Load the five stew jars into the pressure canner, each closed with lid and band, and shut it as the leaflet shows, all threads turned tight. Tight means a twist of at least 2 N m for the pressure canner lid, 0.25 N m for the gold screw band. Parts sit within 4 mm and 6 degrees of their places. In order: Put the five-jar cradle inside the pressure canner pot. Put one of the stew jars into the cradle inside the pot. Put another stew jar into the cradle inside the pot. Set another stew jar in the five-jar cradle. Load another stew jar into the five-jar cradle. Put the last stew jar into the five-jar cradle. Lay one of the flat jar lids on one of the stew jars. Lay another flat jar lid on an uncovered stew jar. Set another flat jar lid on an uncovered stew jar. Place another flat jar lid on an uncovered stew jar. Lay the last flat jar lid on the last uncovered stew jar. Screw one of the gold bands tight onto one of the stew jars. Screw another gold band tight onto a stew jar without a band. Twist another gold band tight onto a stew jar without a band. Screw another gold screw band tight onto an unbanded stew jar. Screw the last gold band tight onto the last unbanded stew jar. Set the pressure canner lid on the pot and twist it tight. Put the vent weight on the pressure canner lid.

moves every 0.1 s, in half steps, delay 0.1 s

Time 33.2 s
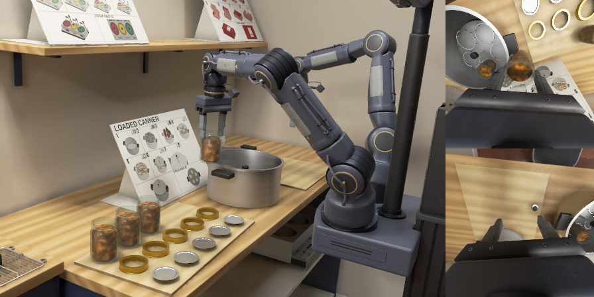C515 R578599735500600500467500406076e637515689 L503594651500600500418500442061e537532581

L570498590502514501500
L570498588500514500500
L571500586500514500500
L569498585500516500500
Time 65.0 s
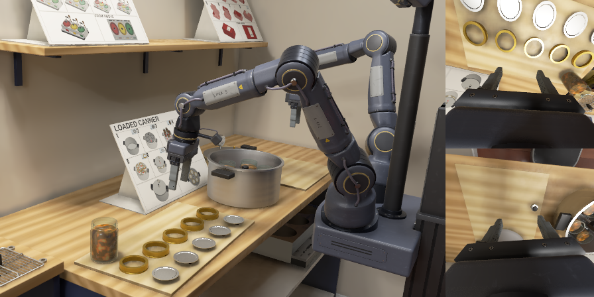C515 R578599735500600500467500406076e637515690 L473617580489599504470500405074e545530548

L430508410501496504500
L429508408501496504500
L431508408501494504500e462546475
L430508410501494504500
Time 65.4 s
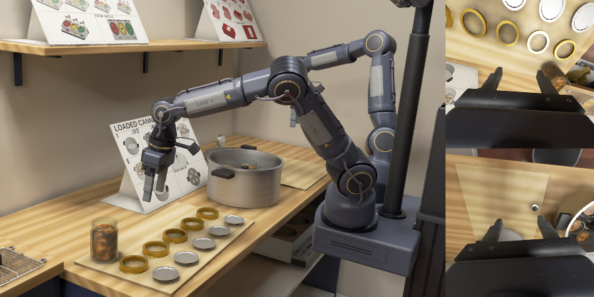C515 R578599735500600500467500406076e637515689 L458619561487599504473501404074e538538543

L433508415501494504500
L441508424499496504500
L451506436499496504500
L465504453
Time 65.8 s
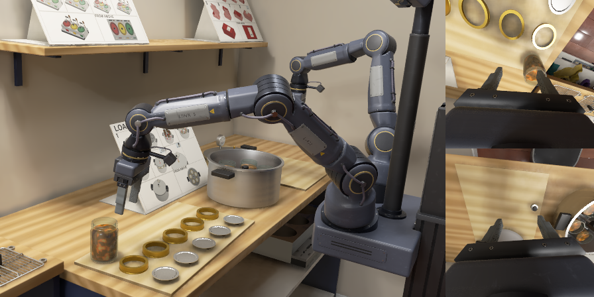C515 R578599735500600500467500406076e637515689 L444621544485599504476500403074e529549540

L478500470499498502500
L487498481499498502500
L495498490
hold
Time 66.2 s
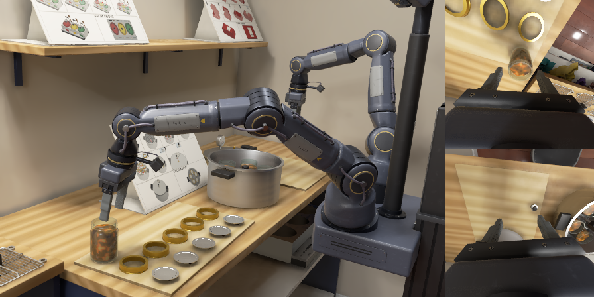C515 R578599735500600500467500406076e637515689 L439622538484599504478500402074e527553540

hold
hold
hold
L502498501
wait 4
L503496503
hold
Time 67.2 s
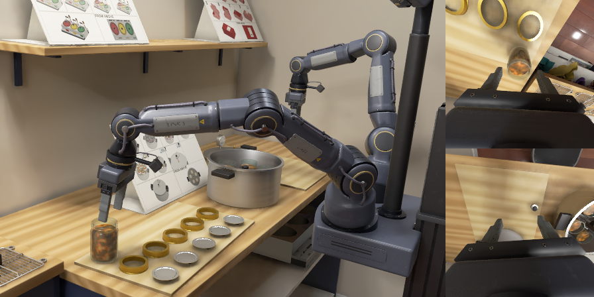C515 R578599735500600500467500406076e637515689 L439622538483599504478500402074e527553540

hold
L504498501
hold
L502498501
L491502501
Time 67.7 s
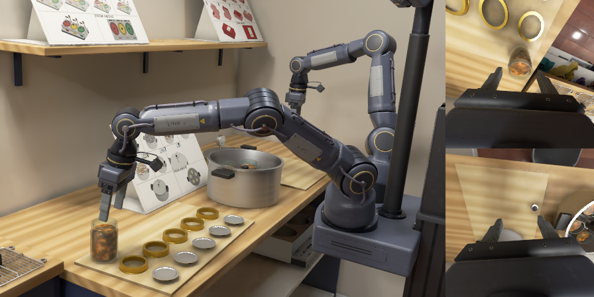C515 R578599735500600500467500406076e637515689 L439622538483599504478500402074e527553540

L484508505
L484520505
L491530503
L497530501
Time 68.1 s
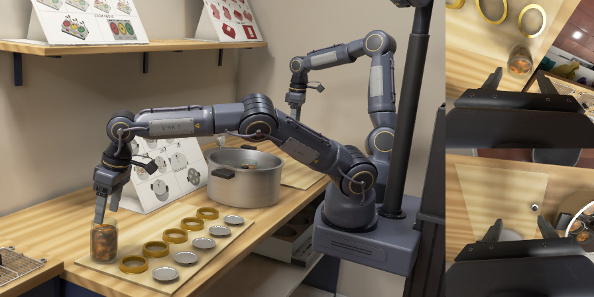C515 R578599735500600500467500406076e637515689 L436626539484599504478500402074e523558542

L500524500
L502516501
L502510501
L503504499
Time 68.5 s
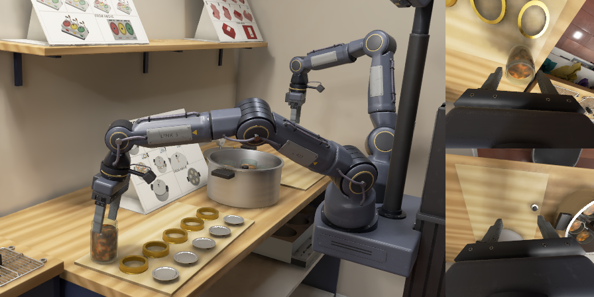C515 R578599735500600500467500406076e637515689 L436630539483599504478500402074e523559541

hold
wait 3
L504496501500500500474
hold
hold
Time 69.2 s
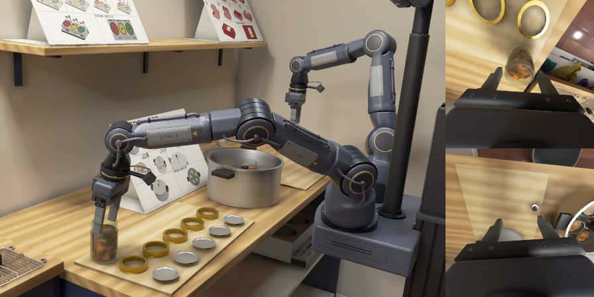C515 R578599735500600500467500406076e637515689 L436631539484599504478500402074e523559541

L502498501
hold
hold
L502490501
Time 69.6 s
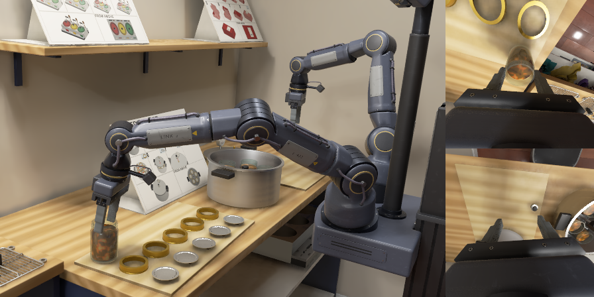C515 R578599735500600500467500406076e637515689 L436631539484599504478500402061e523560541

L502472501
L502442501
L504412501
L505390504
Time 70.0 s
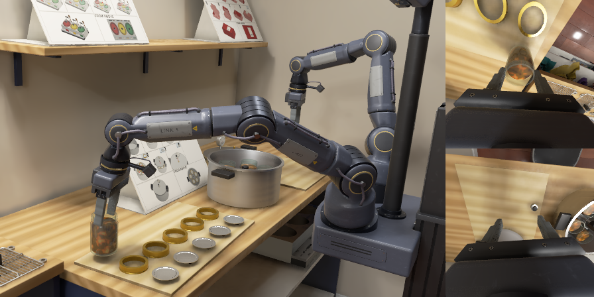C515 R578599735500600500467500406076e637515689 L436621539484599504478500402061e523557543

L510382509
L522390522499502502500
L537406541499504502500
L554426560500506500500e552430500
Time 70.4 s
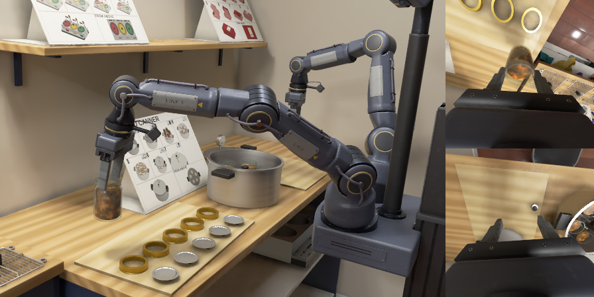C515 R578599735500600500467500406076e637515689 L439599543483599504477500403061e528548546

L568452575500506500500
L574474583502506501500
L577488588502506501500
L577496586500508500500
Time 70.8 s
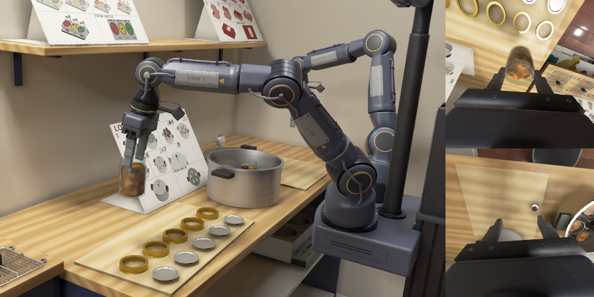C515 R578599735500600500467500406076e637515689 L453593560483598505473500404061e541533546

L578498589501508498500
L575496585501508498500
L577496588502508501500
L577496586500506500500
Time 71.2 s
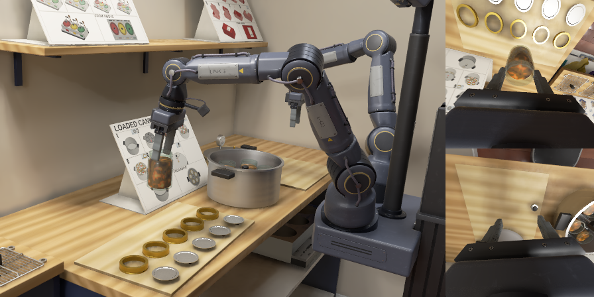C515 R578599735500600500467500406076e637515689 L469594578483598506467500406061e552524548

L576496584500506500500
L575498585501508498500
L574498583501508498500
L575498585500508500500
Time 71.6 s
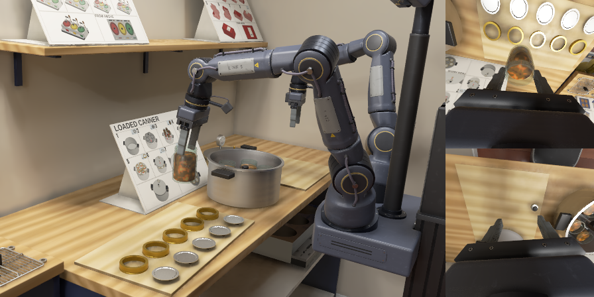C515 R578599735500600500467500406076e637515689 L484594596484599506463500407061e558521550

L577496586502508501500
L576496584502506501500e504498508
L576498584500506500500
L577500586500508500500
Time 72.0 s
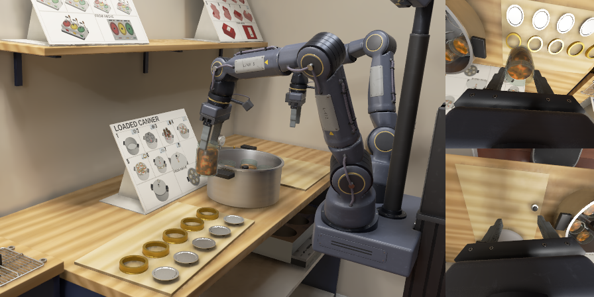C515 R578599735500600500467500406076e637516689 L500594614484598507458500409061e560519552

L577498586501508498500
L577498586501508498500
L575498585500508500500
L575498585502508501500
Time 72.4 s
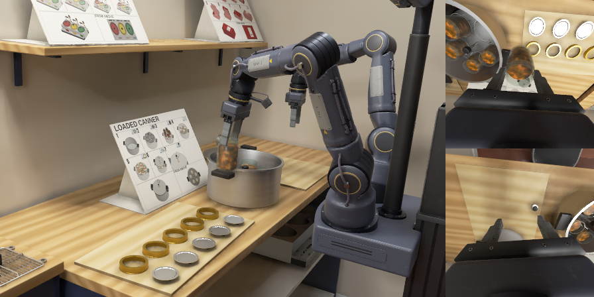C515 R578599735500600500467500406076e637516689 L515595632485599508453499412061e557519559

L574498583502506501500
L571498578500506500500
L567496572500506500500
L553496557502506501500
